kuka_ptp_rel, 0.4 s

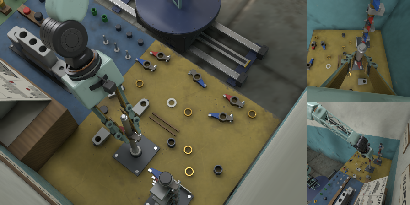R joints -23 57 73 40 41 -87, 939 537 218, 8 49 -87, 99 -16 0, 30. Torso joints 230. Camera 1136 862 1223, -28 -29 -91, -62 78 -6

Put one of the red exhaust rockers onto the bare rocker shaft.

PTP_REL {A1 -0.01, A2 5.28, A3 -0.05, A4 4.56, A5 -3.83, A6 -5.78}
GRIP(22.2)
